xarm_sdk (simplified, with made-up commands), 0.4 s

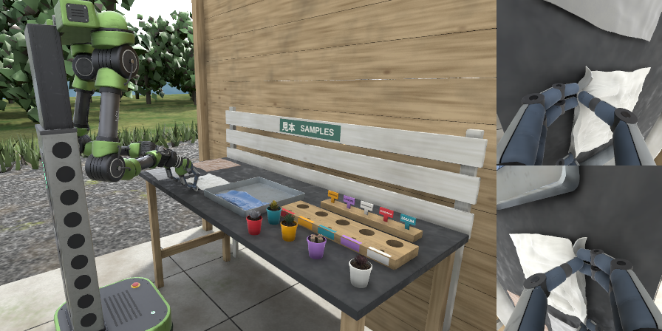R 427 -84 830, 43 0 -90, -90 0 -43, 0, tips 0 -3 140, 12 5 144, -12 5 144. L 427 83 830, 44 0 -90, 90 0 44, 0, tips 0 7 142, 12 -9 144, -12 -8 144. Base. Camera -247 -1469 1320, 57 78 -25, 81 -59 -1
right.set_servo_cartesian([426.6, -84.1, 829.6, -154.3, 0.2, -89.9])
right.set_gripper_position(0)
right.move_thumb(0.0, -2.8, 140.2)
right.move_index(11.5, 5.3, 144.5)
right.move_middle(-11.5, 4.9, 144.2)
left.set_servo_cartesian([426.9, 83.4, 829.8, 154.2, 0.2, 90.0])
left.set_gripper_position(0)
left.move_thumb(0.0, 7.0, 141.7)
left.move_index(11.5, -8.7, 144.0)
left.move_middle(-11.5, -7.9, 144.0)
base.move(0.0, 0.0, 0.0)

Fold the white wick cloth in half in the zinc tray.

right.set_servo_cartesian([426.3, -83.8, 829.1, -154.4, -0.1, -89.9])
right.set_gripper_position(157)
right.move_thumb(0.0, -20.2, 145.6)
right.move_index(11.5, 18.7, 146.6)
right.move_middle(-11.5, 18.9, 146.2)
left.set_servo_cartesian([426.2, 83.4, 829.6, 154.4, -0.3, 90.0])
left.set_gripper_position(151)
left.move_thumb(0.0, 19.9, 146.0)
left.move_index(11.5, -18.5, 147.3)
left.move_middle(-11.5, -19.0, 147.2)
base.move(0.0, -0.2, 0.0)
